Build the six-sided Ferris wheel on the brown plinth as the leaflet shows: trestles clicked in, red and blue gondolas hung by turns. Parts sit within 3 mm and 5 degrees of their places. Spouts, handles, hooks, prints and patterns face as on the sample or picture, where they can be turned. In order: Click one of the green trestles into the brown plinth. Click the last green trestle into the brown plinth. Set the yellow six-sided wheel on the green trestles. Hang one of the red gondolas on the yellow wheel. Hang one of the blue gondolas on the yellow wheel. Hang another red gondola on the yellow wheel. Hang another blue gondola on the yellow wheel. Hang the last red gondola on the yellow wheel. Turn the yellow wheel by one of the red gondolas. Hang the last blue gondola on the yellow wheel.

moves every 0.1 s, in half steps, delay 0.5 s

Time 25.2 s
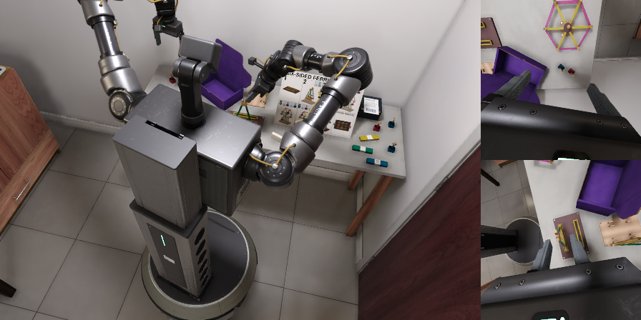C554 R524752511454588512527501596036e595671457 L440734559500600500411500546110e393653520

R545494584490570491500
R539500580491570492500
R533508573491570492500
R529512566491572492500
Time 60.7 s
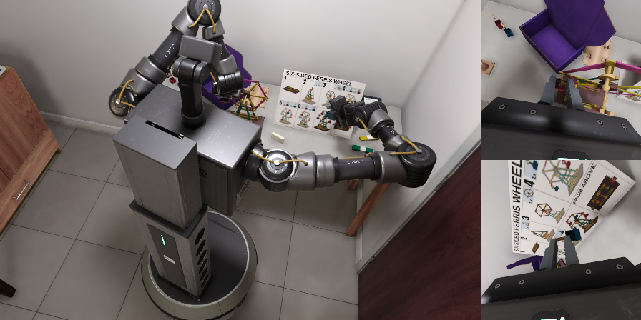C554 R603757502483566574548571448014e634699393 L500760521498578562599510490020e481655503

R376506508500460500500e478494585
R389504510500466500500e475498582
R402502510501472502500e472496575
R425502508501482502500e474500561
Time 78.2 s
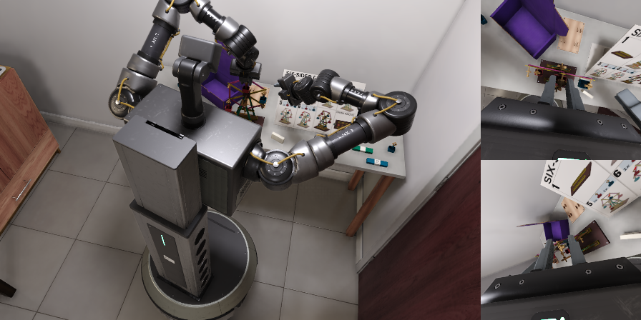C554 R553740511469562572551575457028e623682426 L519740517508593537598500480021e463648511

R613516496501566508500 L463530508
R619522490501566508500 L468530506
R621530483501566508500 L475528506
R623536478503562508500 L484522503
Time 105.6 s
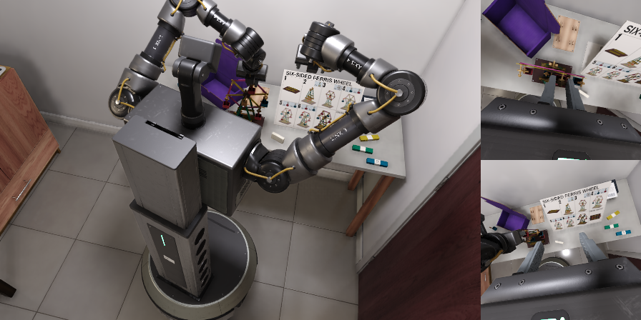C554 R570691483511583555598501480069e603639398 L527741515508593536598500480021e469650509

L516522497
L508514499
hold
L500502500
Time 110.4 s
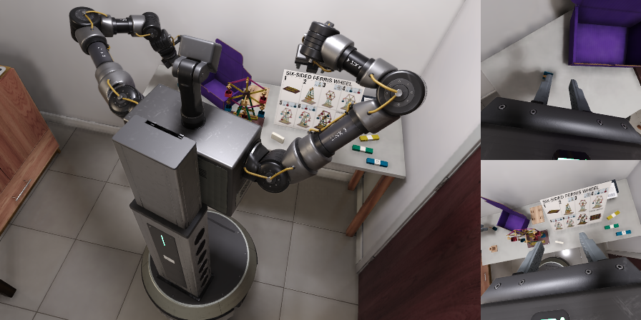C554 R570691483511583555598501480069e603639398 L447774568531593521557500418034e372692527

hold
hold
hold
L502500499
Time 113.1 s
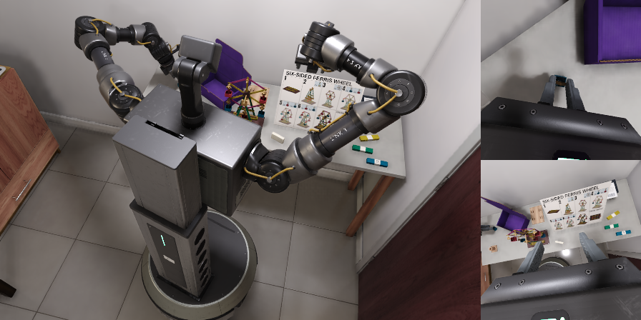C554 R570691483511583555598501480069e603639398 L444789574532593519552500414021e373701530

L503468497500498500500
L512452492500494500500
L521442482500488500500
L537430473500484500500e516458503
L549424463500480500500
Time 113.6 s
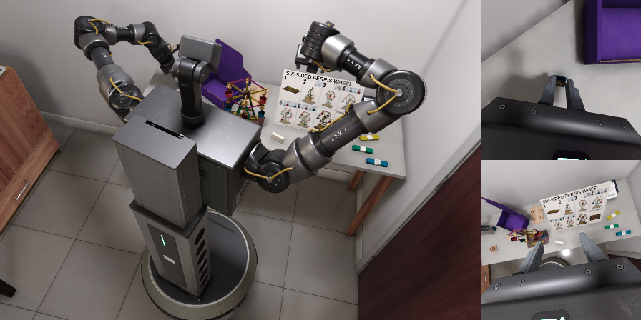C554 R570691483511583555598501480069e603639398 L444788574532593519552500414020e373701530

L556420454500480500500
L560422446500480500500
L561424444500482500500
L561428442498484501500
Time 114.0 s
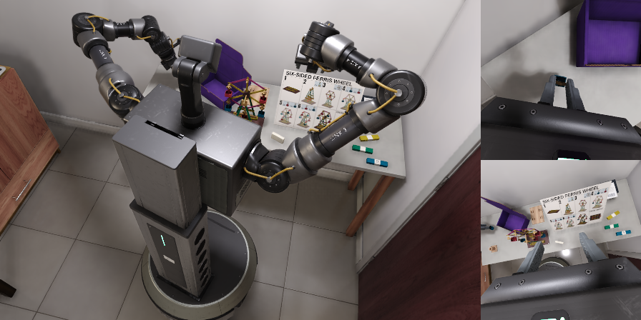C554 R570691483511583555598501480069e603639398 L447778572531593521557500418020e373697529

L561428437498484501500e567428505
L562430433498484501500e574422501
L562434433500484500500e578422495
L563438430500484500500
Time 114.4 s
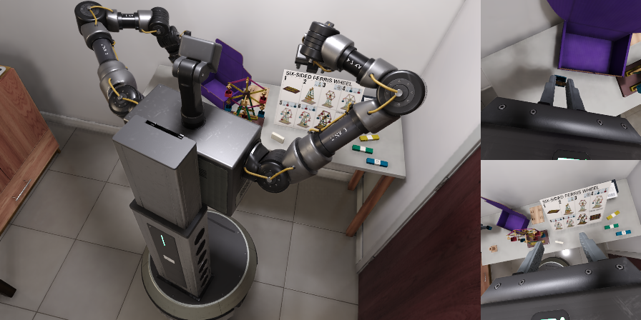C554 R570691483511583554598501480069e603639398 L458762562528592526567500426020e379687531

L567440429500482500500e592416478
L570444426498482501500e599406463
L572450425498482501500e602414457
L574458425500482500500e604430459
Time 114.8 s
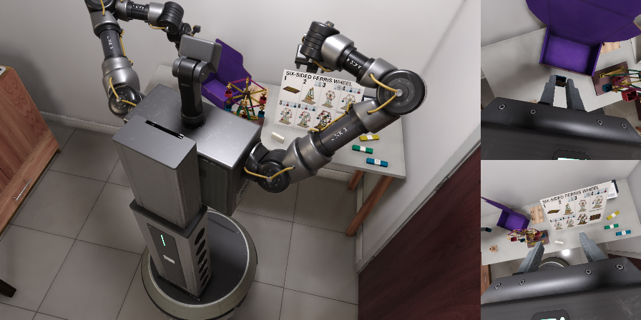C554 R570691483511583554598501480069e603639398 L470748549525593528575500434020e392673532

L579470427500480500500e613446458
L582480430499478498500e618458456
L584494436497476499500e621472457
L585506444500474500500e623486457
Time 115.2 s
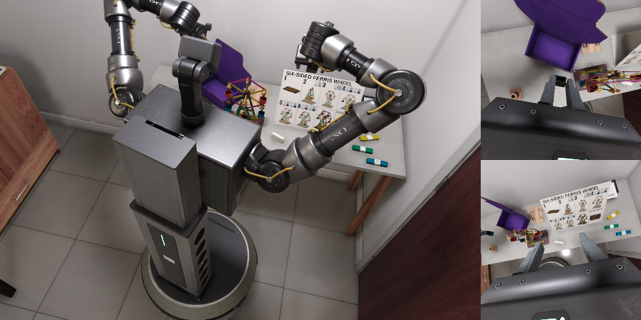C554 R570691483511583554598501480069e603639398 L484737535521593531582501443020e410657528

L582522456500474500500e620502462
L573530467500474500500e606504458
L557532481499478498500e579500459
L539526489499482498500e557502468
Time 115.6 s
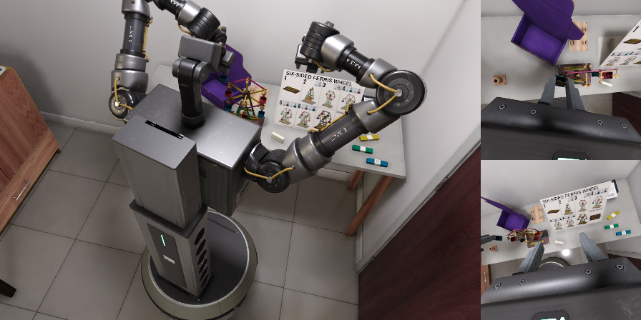C554 R570691483511583554598501480069e603639398 L499731521517593534590500456020e432645519

L520516497499488498500
L508508499
L503504501500498500500
hold
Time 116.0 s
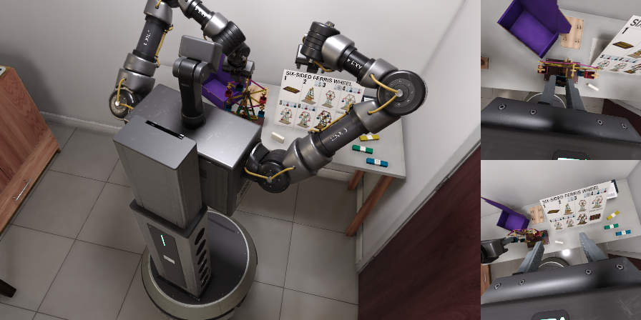C554 R570691483511583555598501480069e603639398 L515735513509593536596501473020e456643511

hold
hold
hold
hold
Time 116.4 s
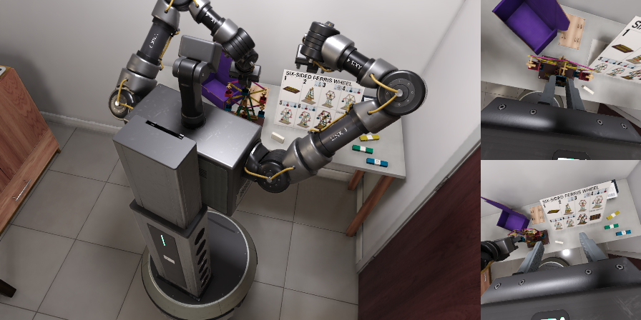C554 R570691483511583555598501480069e603639398 L519738512507593537598500480020e464644507

hold
L501500502
L499500504
L501500508
L502500512
L504500518
L504500520
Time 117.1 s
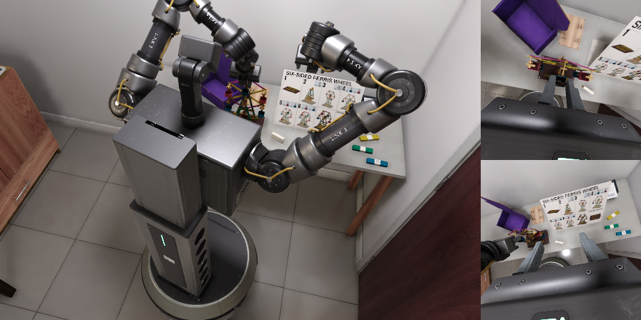C554 R570691483511583555598501480069e603639398 L519738512507593537598500480020e464644507

L504500518
L503502514
L501504508
L501504504
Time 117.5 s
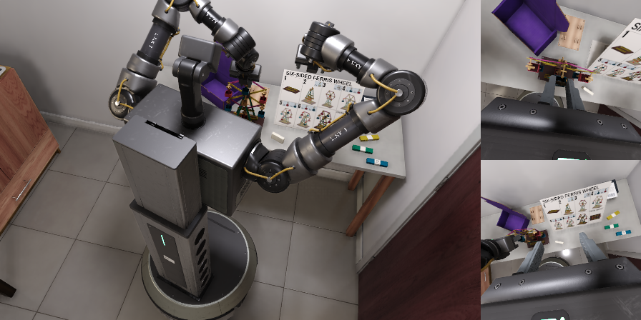C554 R570691483511583555598501480069e603639398 L519738513507593537598500480020e464645507

L500504500
hold
hold
hold
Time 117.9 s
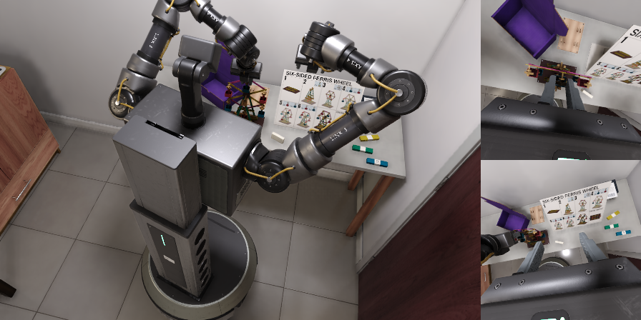C554 R570691483511583555598501480069e603639398 L520739517507593537598500480020e464646509

hold
L502502499
L506502500
L516504497
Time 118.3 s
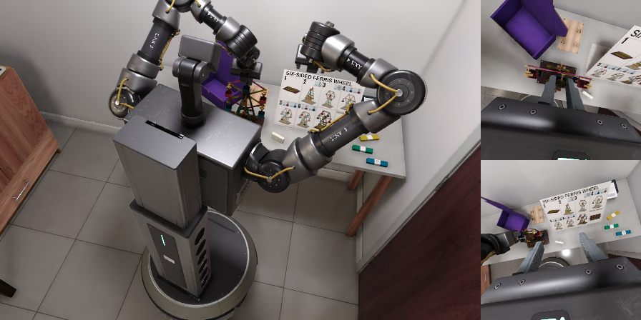C554 R570691483511583555598501480069e603639398 L520739517507593537598500480020e464646509

L526506496
L534510493
L535514492
L530516494
L524516496
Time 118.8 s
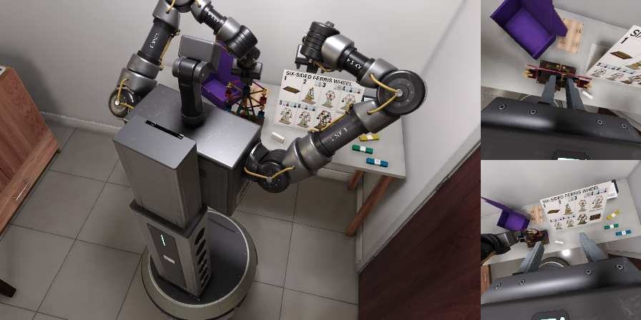C554 R570691483511583555598501480069e603639398 L521739517507593537598500480021e464646509

L512512498
L504510501
hold
hold
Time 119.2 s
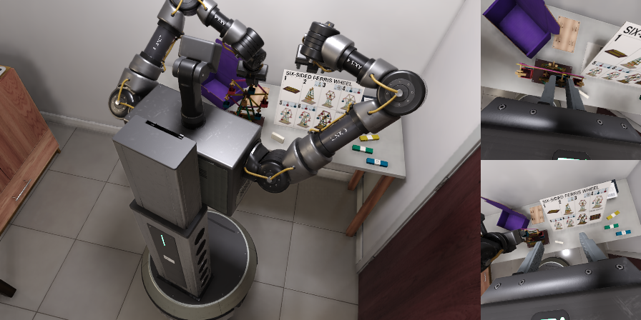C554 R570691483511583555598501480069e603639398 L527741516507593537598500480020e469648507

hold
hold
hold
hold
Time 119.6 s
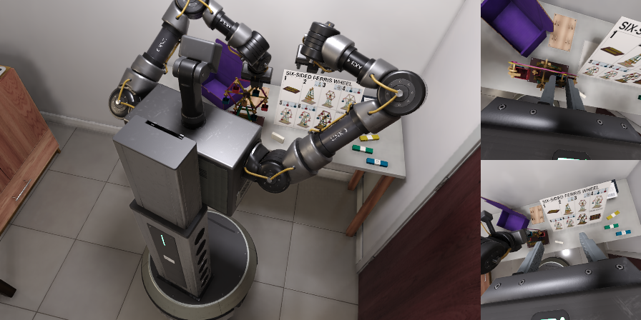C554 R570691483511583555598501480069e603639398 L530742515507593537598500480021e473650506

L496504501501500502510
hold
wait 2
L502496499
L501494497
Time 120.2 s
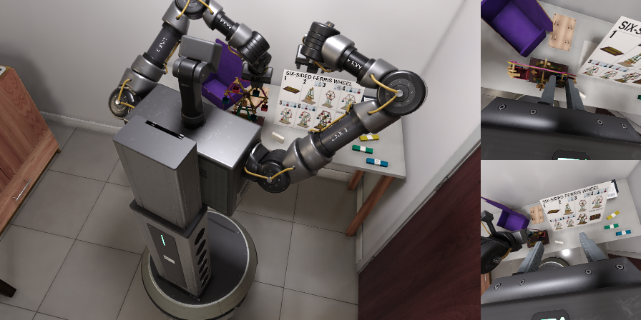C554 R570691483511583555598501480069e603639398 L531742515508593537598500480020e473650506

L500486494
L497476491
L493462485
L488454483e477466480
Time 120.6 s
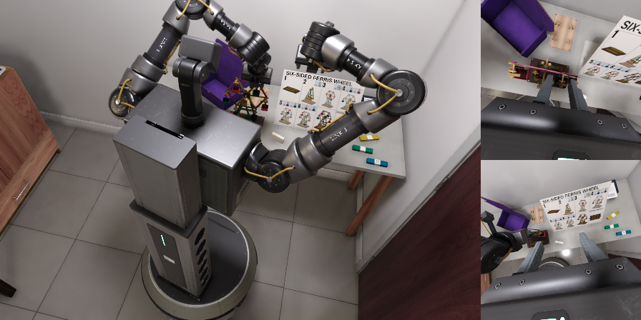C554 R570691483511583555598501480069e603639398 L530743515507593537598501480030e473650506

L473452484
L456454487
L437456489
L425454491
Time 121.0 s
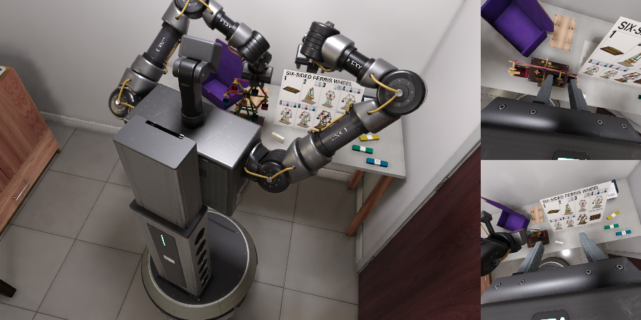C554 R570691483511583555598501480069e603639398 L530740514507593537598501480030e473649505

L418450489
L416448484
L419444479e411460486
L422442475e411462479
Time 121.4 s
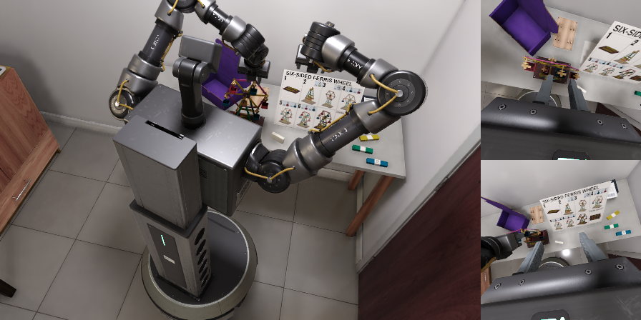C554 R570691483511583555598501480069e603639398 L525731511507593537598501480030e466642502

L428444475498500501539e416466475
L435448475e423474477
L447458480
L461468484
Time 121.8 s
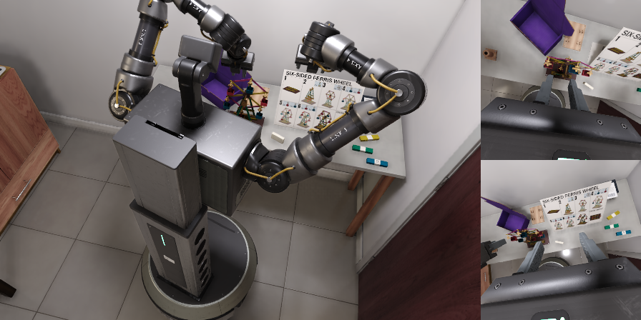C554 R570691483511583555598501480069e603639398 L510722509507592537598500480030e450635502

L473480490
L487488494
L495496497
hold
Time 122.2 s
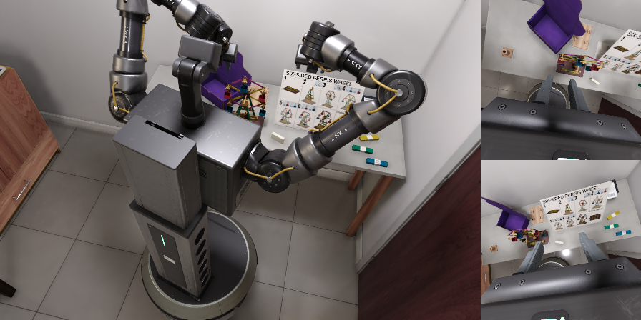C554 R570691483511583555598501480069e603639398 L495711504508593537598500479033e433628498

hold
hold
hold
hold
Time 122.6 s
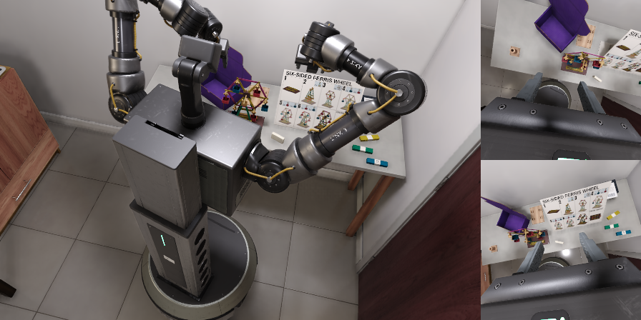C554 R570691483511583555598501480069e603639398 L489706502507593537598500479069e426626496

hold
hold
hold
hold
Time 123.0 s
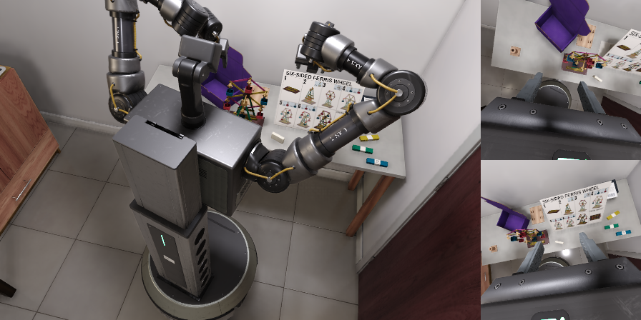C554 R570691483511583555598501480069e603639398 L489706501507593537598500479069e426626496

hold
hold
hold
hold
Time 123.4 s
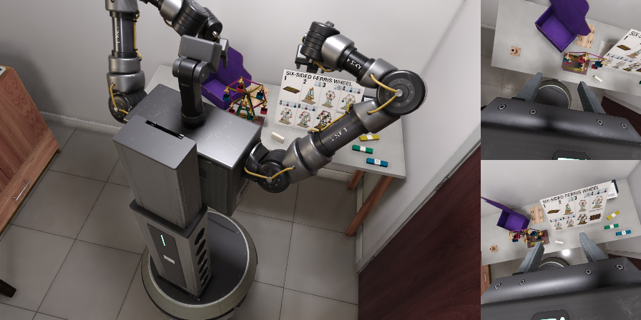C554 R570691483511583555598501480069e603639398 L489706501507593537598500480069e426626496

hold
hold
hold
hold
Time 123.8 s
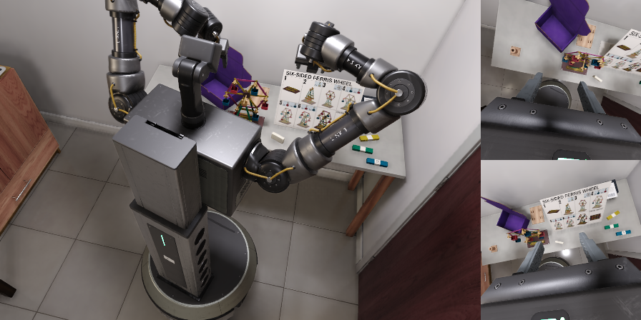C554 R570691483511583555598501480069e603639398 L489706501507593537598500479069e426626496

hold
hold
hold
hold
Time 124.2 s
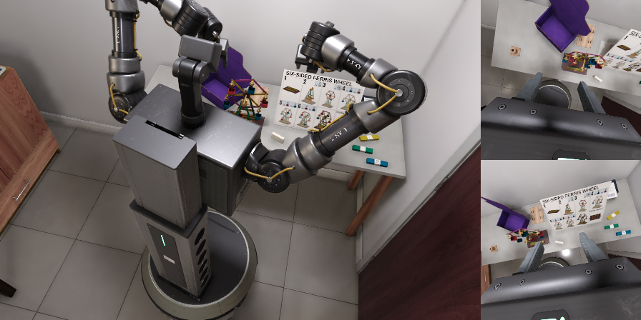C554 R570691483511583555598501480069e603639398 L489706501507593537598500479069e426626496

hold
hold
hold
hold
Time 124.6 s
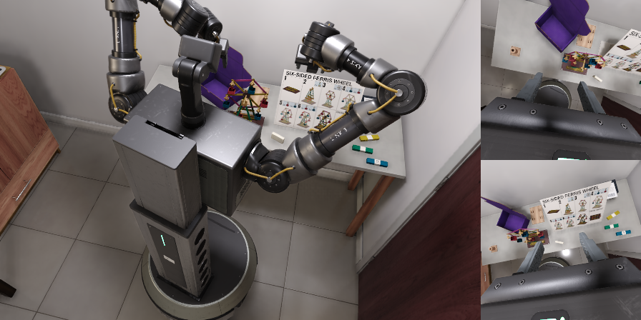C554 R570691483511583555598501480069e603639398 L489706501507593537598500479069e426626496

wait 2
R497502503500500500460
R493508504501500502460
R481520513499498511460
R469534521500498519463
R457550529499496528500
R448560534499496536500
R441566539498496543500
R437566540498496545500
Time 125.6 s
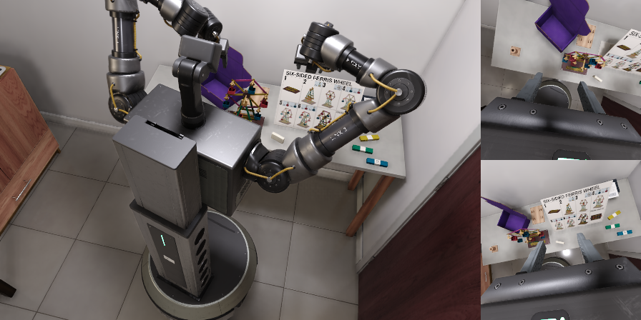C554 R569692484510583555598502480054e603639399 L489706501507593537598500479069e426626496

R436568541497494547500e541570547
R434568541498494549500
R434568541499496547500
R435566539499496542500
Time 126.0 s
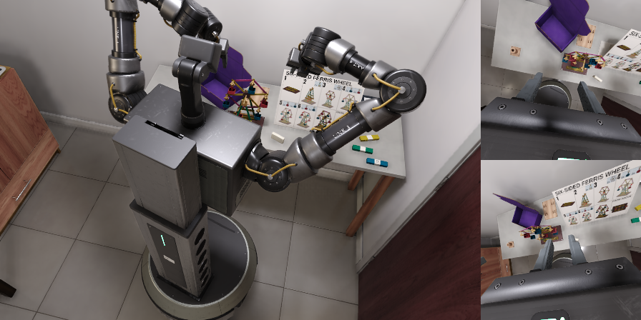C554 R560702490491584554596522482029e608645406 L489706501507593537598500479069e426626496

R441560537499496536500
R444556536499496530500
R454548532501498521500
R461540528
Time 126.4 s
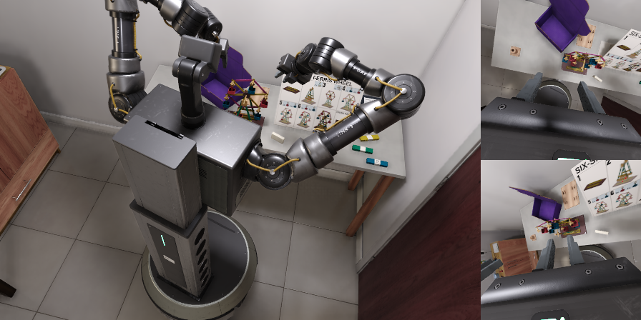C554 R547716498464578551585550484024e616659416 L489706501507593537598500479069e426626496

R472532522501500504500e489518535
R478524516e488508527
R489514510 L498500501
R493506504
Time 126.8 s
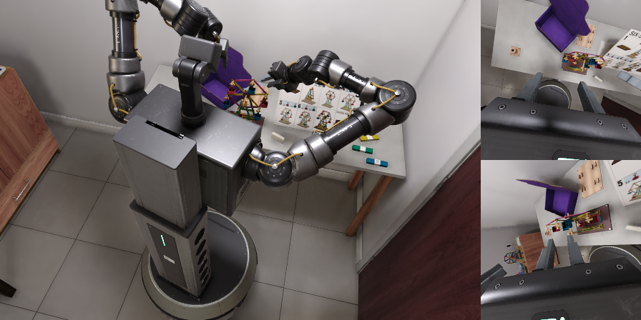C554 R536728505446568550572568485024e620674427 L489706501507593537598500479069e426626496

hold
hold
R500500500
hold
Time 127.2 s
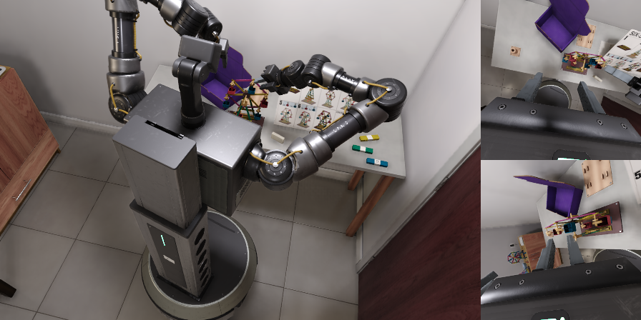C554 R530734509444566550570570486024e618679435 L489706502507593537598500479069e426626496

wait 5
R498500501
R497502503
R492508507
R487512513
R482518516
R481520519
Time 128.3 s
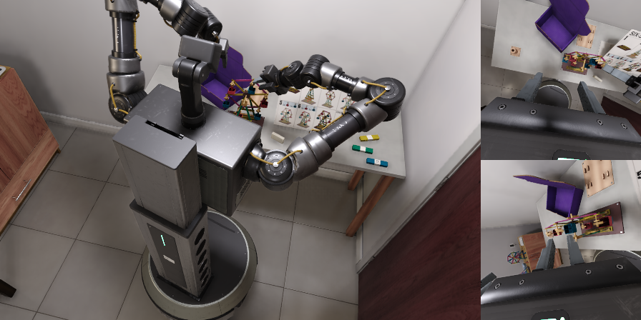C554 R530734510444566550570570486024e617680436 L489706502507593537598500479069e426626496

R482520515
R485516511
R494510506
R497504503
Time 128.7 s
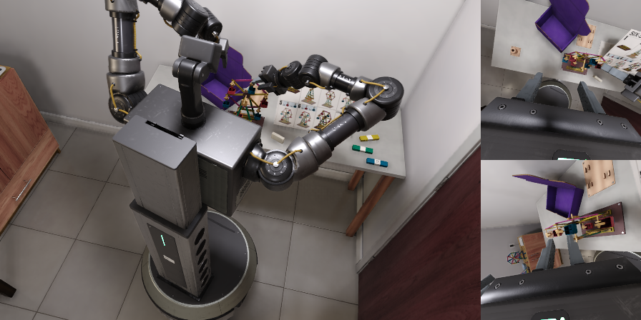C554 R528736511444566550570570486024e616680438 L489706502507593537598500479069e426626496

L502500499
R498500501501500502488 L500500500
hold
hold
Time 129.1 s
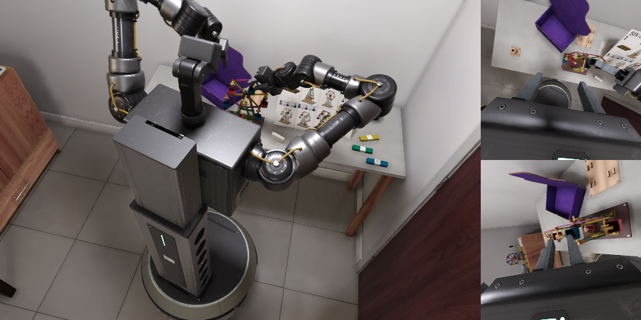C554 R525740514444566550570570486024e614683443 L489706502507593537598500479069e426626496

hold
hold
hold
R502500499
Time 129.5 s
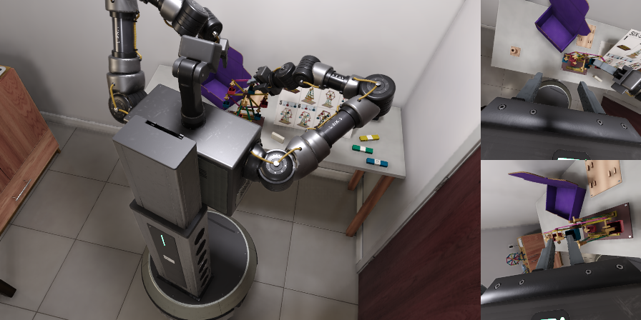C554 R524740514443565550569571486024e614683444 L489706502507593537598500479069e426626496

R504502499
R512506498
R516510497
R520512496
R516512497
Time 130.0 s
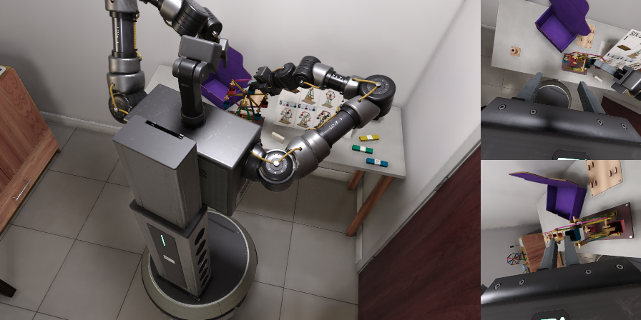C554 R524740514443565550569571486015e614684444 L489706502507593537598500479069e426626496

R510510499 L500500500
hold
hold
R498504501
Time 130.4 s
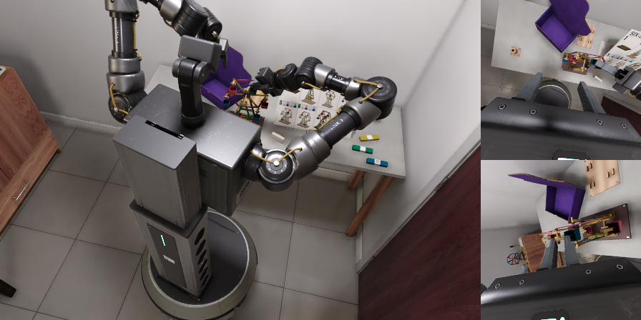C554 R526741514443565550569571486015e615685442 L489706502507593537598500479069e426626496

hold
hold
hold
hold
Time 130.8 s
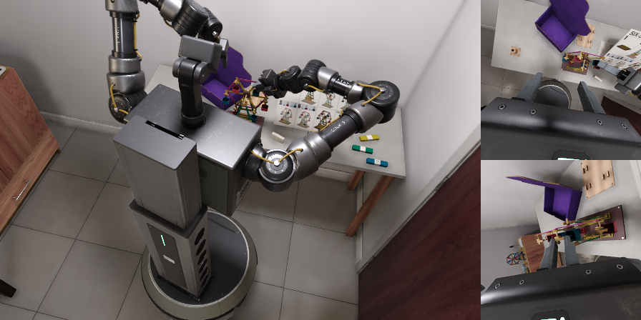C554 R529742513443565550569571486015e617686440 L489706501507593537598501479069e426626496

hold
hold
hold
hold
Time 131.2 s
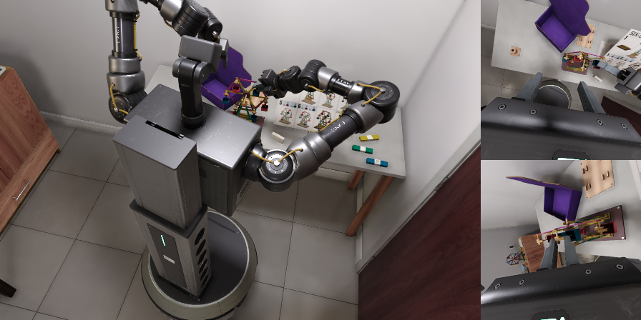C554 R529742513443565550569571486015e617686440 L489706501507593537598501479069e426626496

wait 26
R498504501497500499510
hold
hold
hold
R501496497
R505494496
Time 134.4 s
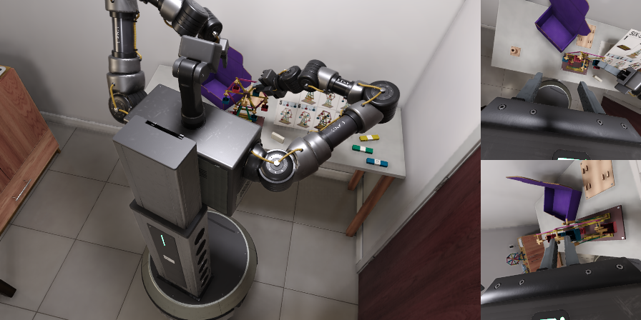C554 R529742513443565550569571486015e617686440 L489706501507593537598501479069e426626496

R509488491
R518478484
R526468477499504498500
R529464473497510497500e508460461
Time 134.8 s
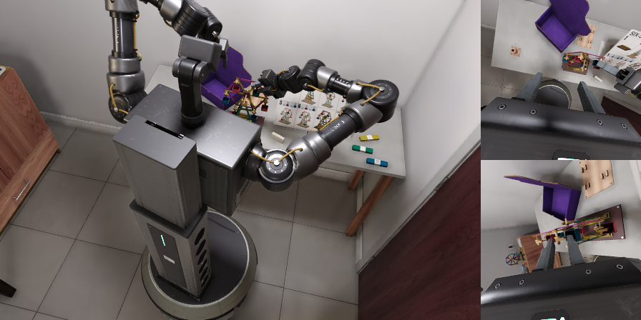C554 R529743514443566550569571485025e617686441 L489706502507593537598500480069e426626496

R528460476494520494500
R522460478490528489500
R518454479487536487500
R515452476485538486500
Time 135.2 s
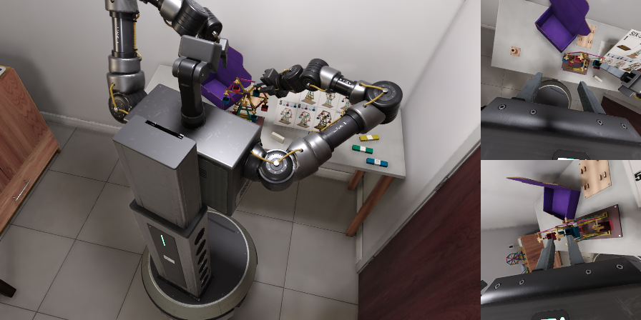C554 R532740511444566550569571485025e618685438 L489706502507593537598500479069e426626496

R515448474485540486540
R512450473485540486540
R510456473487538485540
R507464477487534487540e434420493
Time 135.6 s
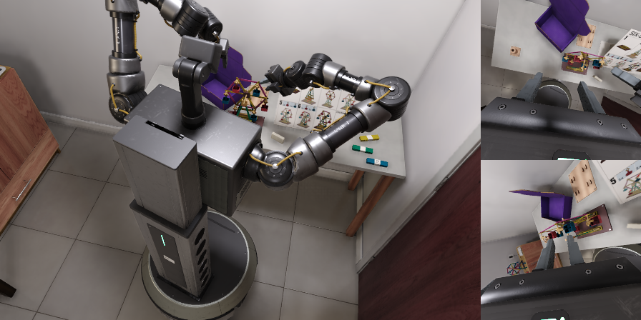C554 R537732506455571554570566472025e618675432 L489706502507593537598501479069e426626496

R505476484490526491540
R502486493494516494540
R501496497497508497529
hold
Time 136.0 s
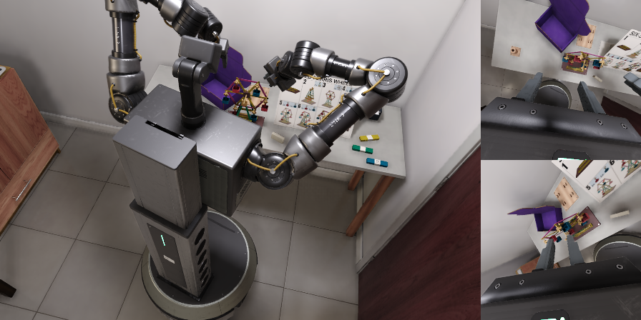C554 R540722501477580556564556447025e608657430 L489706502507593537598501480069e426626496

hold
hold
hold
hold
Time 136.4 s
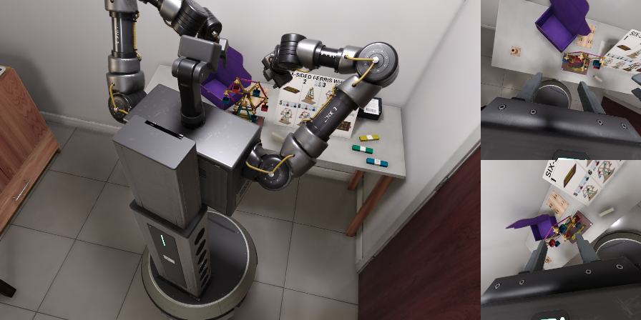C554 R541717498490583554558549435056e598645429 L489706501507593537598500480069e426626496

hold
hold
R501500502
hold
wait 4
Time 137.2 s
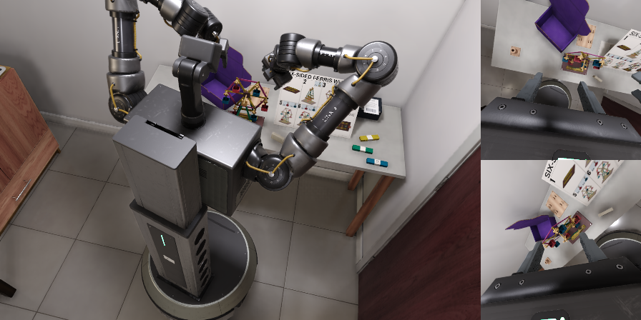C554 R541717498491584554557548434070e597644429 L489706502507593537598500479069e426626496

hold
hold
hold
hold
